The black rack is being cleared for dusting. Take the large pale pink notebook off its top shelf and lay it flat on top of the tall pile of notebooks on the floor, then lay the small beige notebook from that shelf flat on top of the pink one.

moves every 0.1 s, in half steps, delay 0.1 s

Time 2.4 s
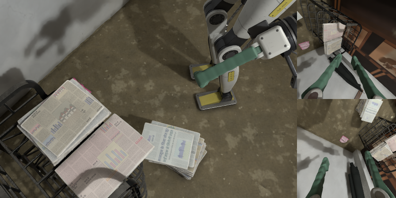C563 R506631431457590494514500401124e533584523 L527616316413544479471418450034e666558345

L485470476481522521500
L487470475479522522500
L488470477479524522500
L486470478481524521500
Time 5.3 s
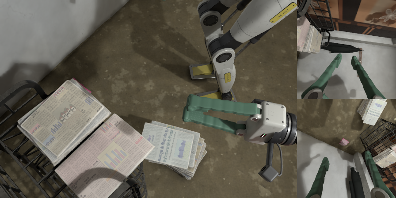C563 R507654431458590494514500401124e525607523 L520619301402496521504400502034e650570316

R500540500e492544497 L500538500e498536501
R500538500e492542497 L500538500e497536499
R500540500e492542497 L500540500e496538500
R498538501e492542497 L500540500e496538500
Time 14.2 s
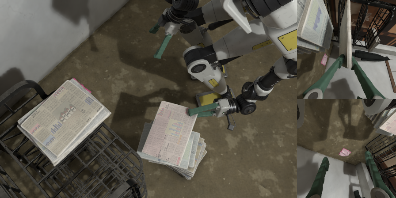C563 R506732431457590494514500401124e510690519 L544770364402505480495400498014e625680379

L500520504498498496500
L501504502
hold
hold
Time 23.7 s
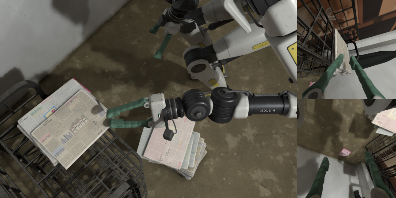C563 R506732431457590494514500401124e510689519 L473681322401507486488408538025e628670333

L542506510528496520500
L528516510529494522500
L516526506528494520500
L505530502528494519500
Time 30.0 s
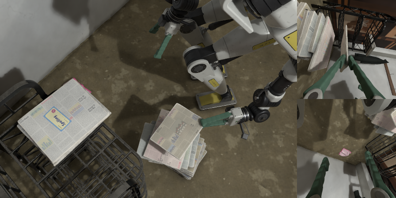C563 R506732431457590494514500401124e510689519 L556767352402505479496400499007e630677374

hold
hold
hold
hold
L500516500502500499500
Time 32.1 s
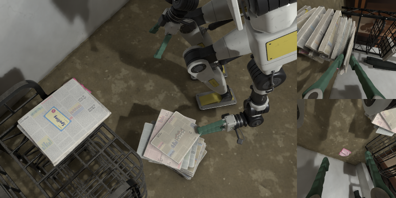C563 R506731431457590494514500401124e510690519 L558793352404521479480402496021e602693370

L512502503502500495500
L529502507503500488504
L550496511504500483500
L558486512503500481515
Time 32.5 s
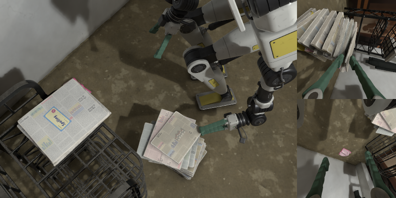C563 R506731431457590494514500401124e510690519 L563793354406528480472404494023e616687373

L557460510503500486500
L550434511502500495511
L546424511
L539428509499500503507e562438497
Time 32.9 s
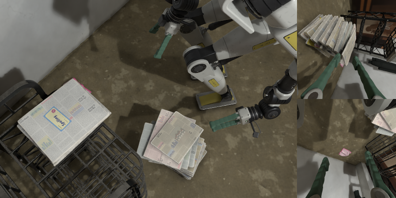C563 R506731431457590494514500401124e510690519 L574783356409535480466406492046e633674373

L529446507
L519464505
L509482500
hold
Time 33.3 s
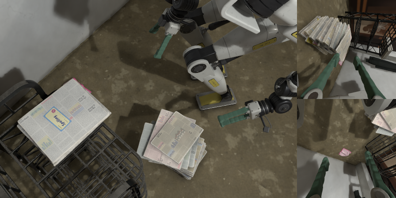C563 R506732431457590494514500401124e510689519 L580773357408535480466406493050e645662373

L500500500
hold
hold
hold
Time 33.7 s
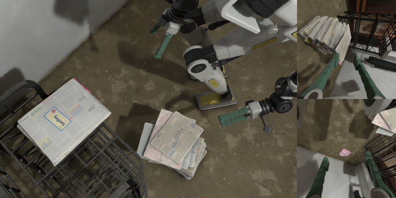C563 R506731431457590494514500401124e510689519 L580772357408534480467406493050e644663373

hold
hold
hold
hold
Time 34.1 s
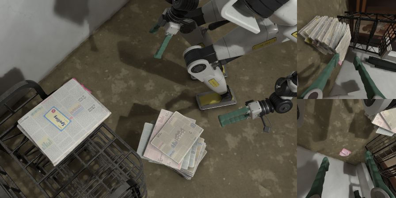C563 R506731431457590494514500401124e510689519 L580773357408534480467406493050e644663373

hold
hold
hold
hold
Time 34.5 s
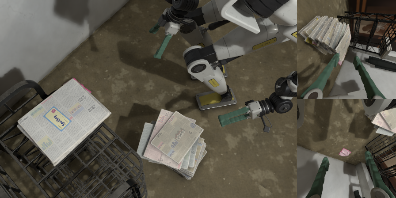C563 R506731431457590494514500401124e510689519 L580773357408534480467406493050e644663373

done
